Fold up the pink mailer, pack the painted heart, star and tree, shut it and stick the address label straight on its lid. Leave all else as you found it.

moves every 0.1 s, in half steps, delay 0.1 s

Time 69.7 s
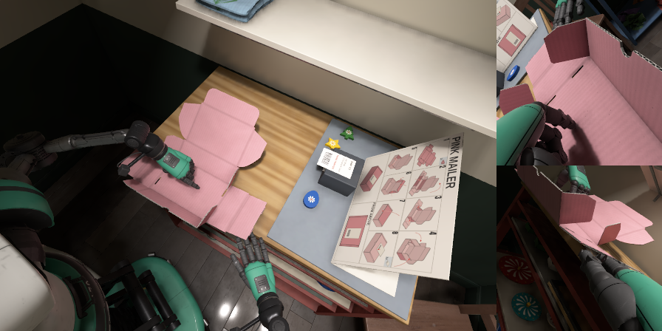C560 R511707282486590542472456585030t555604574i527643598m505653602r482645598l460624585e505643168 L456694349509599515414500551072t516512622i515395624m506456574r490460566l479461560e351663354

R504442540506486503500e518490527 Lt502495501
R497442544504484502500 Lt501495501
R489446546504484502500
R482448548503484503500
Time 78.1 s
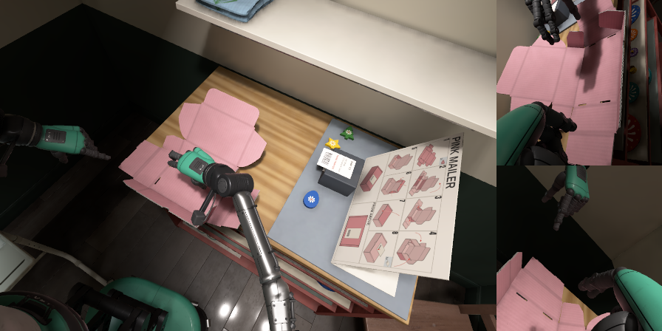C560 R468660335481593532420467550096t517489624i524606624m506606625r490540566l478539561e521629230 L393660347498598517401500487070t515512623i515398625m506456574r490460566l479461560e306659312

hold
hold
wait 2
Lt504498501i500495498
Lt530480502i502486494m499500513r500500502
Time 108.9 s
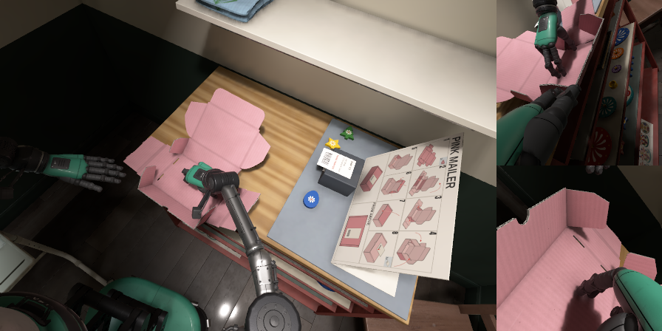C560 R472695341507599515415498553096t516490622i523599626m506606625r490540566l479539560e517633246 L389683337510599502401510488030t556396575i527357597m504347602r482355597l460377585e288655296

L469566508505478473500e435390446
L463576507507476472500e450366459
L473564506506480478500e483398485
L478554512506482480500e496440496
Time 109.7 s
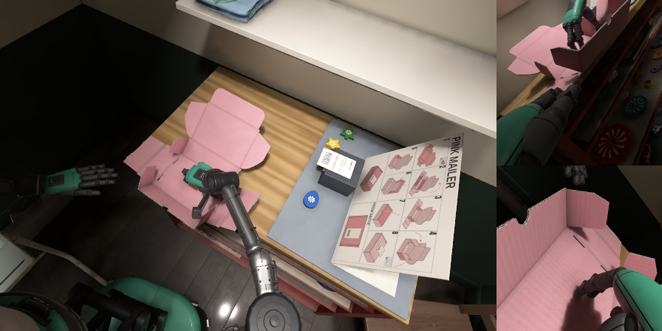C560 R472695341507599515415498553096t516490622i523599626m506606625r490540566l479539560e517633246 L380706340536592514414539466030t556396575i527357597m504347602r482355597l460377585e279635288

L509556524
L520532530e517552512
L526510533501502501500e519530523
L527498535
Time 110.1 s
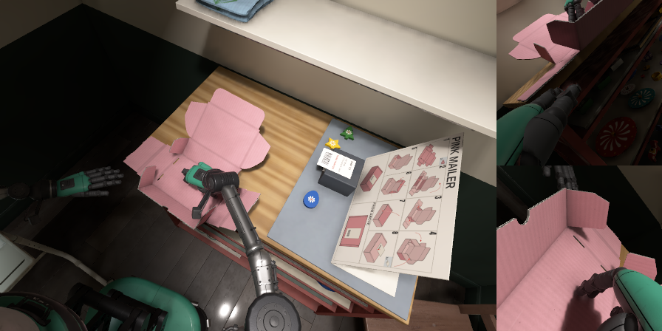C560 R472695341507599515415498553096t516490622i523599626m506606625r490540566l479539560e517633245 L382716346538591516416541464030t556396575i527357597m504347602r482355597l460377585e281647289

L526494533
L522484535500502500500
L513462532500510497500
L509446536502520493500
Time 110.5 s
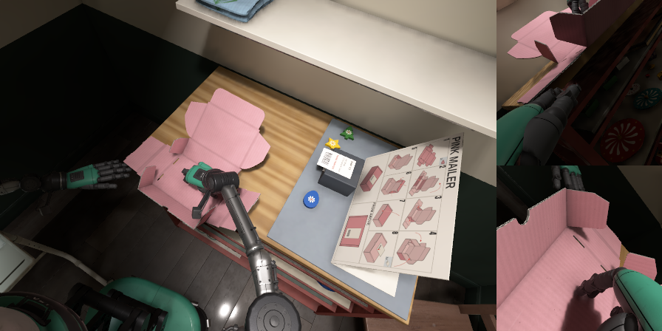C560 R472695341507599515415498553096t516490622i523599626m506606625r490540566l479539560e517633245 L387714352538591515415541466030t556396575i527357597m504347602r483355598l460377585e285651293

L516440546503528492500r498499498
L525442547502532493500
L534442542502530493500m499499498
L540442531500526494500m500500499
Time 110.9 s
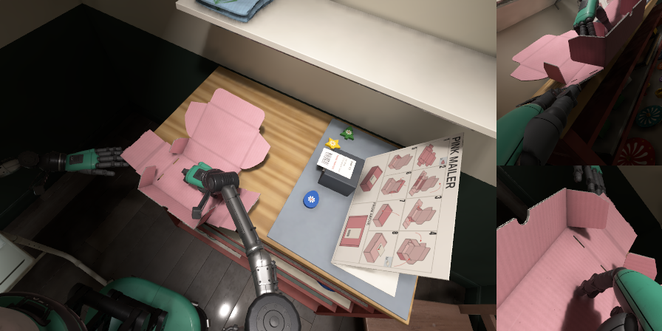C560 R472695341507599515415498553096t516490622i523599626m506606625r490540566l479539560e517633245 L391701361545589508412546486029t556396575i527358598m504347602r482356598l460377585e292658298

L545446518499522496500i499498498
L548450510500520497500
L551456504500520497500
L554464499499518499500i500498498e543502537
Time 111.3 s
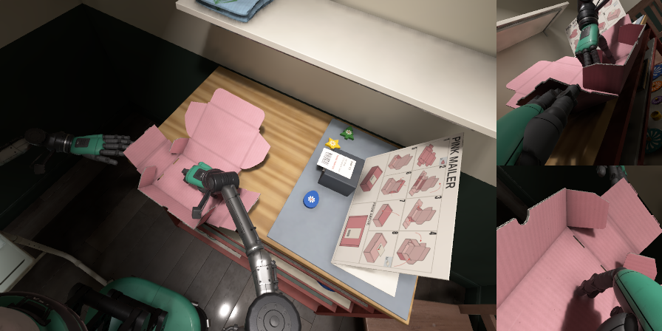C560 R472695341507599515415498553096t516490622i523599626m506606625r490540566l479539560e517633245 L400690363548587500413548501029t556396575i526357598m504347602r482356597l460377585e301662306

L555472495499516499500i500498498
L554480493499516499500i500498498
L555484492500516497500i501498498
L547486494501514499500i501499499
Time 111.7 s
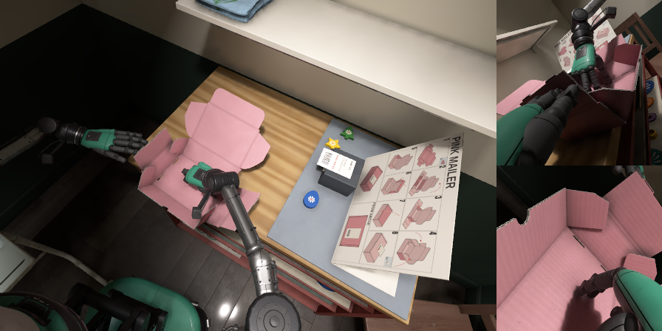C560 R472695341507599515415498553096t516490622i523599626m506606625r490540566l479539560e517633245 L412684362549587493414550512030t556396575i526355596m504347602r482356597l460377585e311663313

L528494498i500501501
Lm500499500
L501502501i500501501
Lm500500501
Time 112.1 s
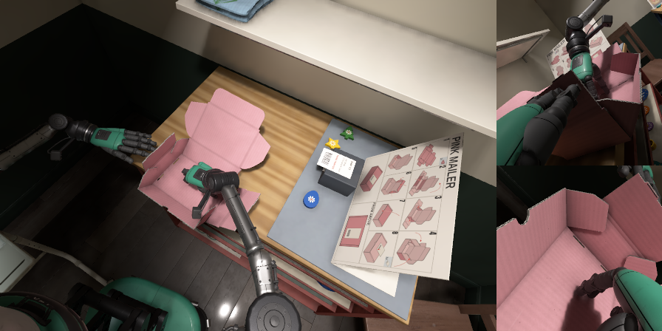C560 R472695341507599515415498553096t516490622i523599626m506606625r490540566l479539560e517633245 L417682361549587491415550516030t556396575i526356596m504347602r482356597l460377585e314663315

hold
hold
Lm500501501
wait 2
Lm501500500
Lm501499498
hold
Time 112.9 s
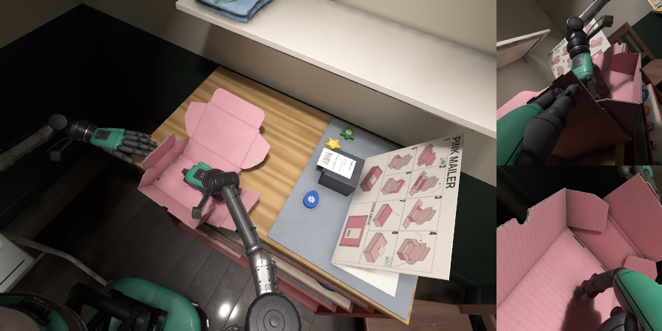C560 R472695341507599515415498553096t516490622i523599626m506606625r490540566l479539560e517633245 L417682361549586492415550516030t556396575i527356597m504347603r482356597l460377585e314663314

hold
hold
L471510508499492501500
L443516515500486503500m501500500
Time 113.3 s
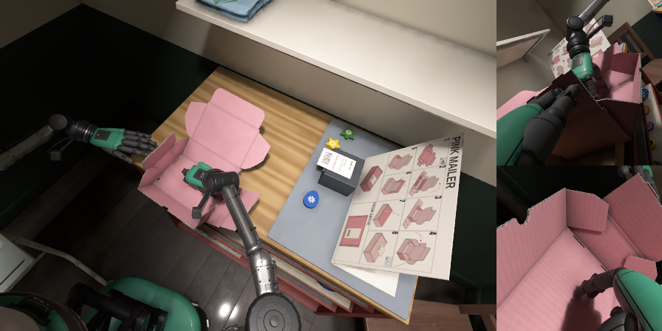C560 R472695341507599515415498553096t517490622i523599626m506606625r490540566l479539560e517633246 L415683361549587492414550514030t556396575i527356597m504346601r482356597l460377585e312663313

L428516529501492504500
L429508545501504507500e489482502
L433494569501520510500e532474533
L440480582501534513500e573464557
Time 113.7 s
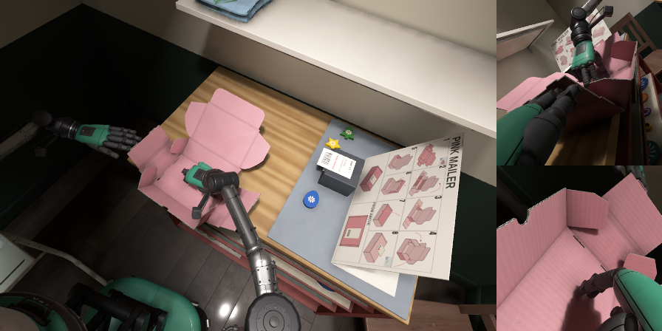C560 R472695341507599515415498553096t516490622i523599626m506606625r490540566l479539560e517633245 L399684370545589493413546516030t556396575i527356597m505347602r482356597l460377585e310660314

L485462563501536513500m499500500e594456565
L539444535504530513500
L578434509504522513500
L595434496504514510500
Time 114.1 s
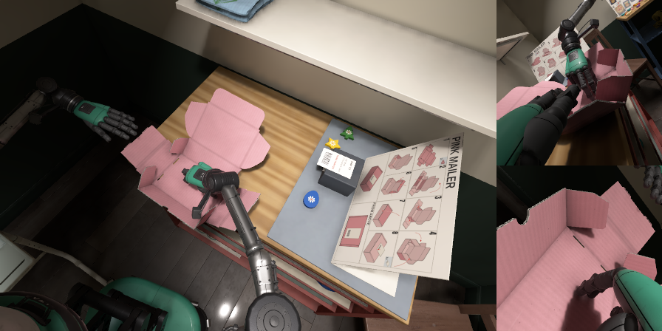C560 R472695341507599515415498553096t517490622i523599626m506606625r490540566l479539560e517633245 L403674378535592485415538536030t556396575i527356597m504347602r482356597l460377585e329650326

L598438490504510507500
L597438489504510507500
L598436487504510507500
L597438489503510506500
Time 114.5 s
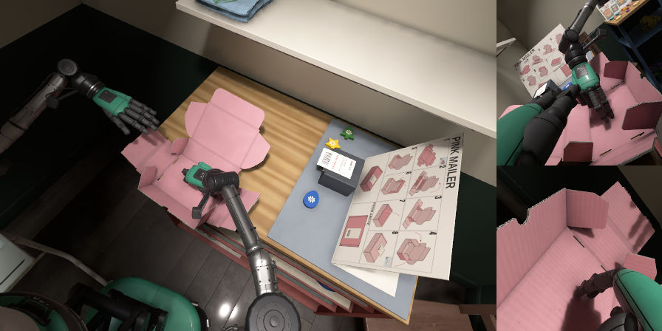C560 R472695341507599515415498553096t517490622i523599626m506606625r490540566l479539560e517633245 L423660376529594485416533544030t556396575i527356597m504347602r482356597l460377585e347641329

L567460492501506504500
L528486498
hold
hold
